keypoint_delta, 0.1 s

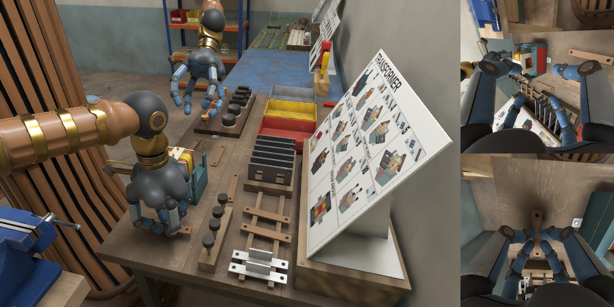R -150 501 429, 0 100 0, 83 0 56, 19, tips 0 -19 178, 20 2 178, 2 20 178, -20 -2 178. L -103 357 750, -17 71 -69, -57 50 65, 90, tips 0 55 179, 55 0 179, 0 -55 179, -55 0 179. Base. Camera 542, 0 58 82, 100 0 0

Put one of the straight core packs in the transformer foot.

R500500501512499508487499490t500504498i495498497m498495497r506502497 L500500500497502503502498497t500499500i500500500m500500500r500500500 B500500500
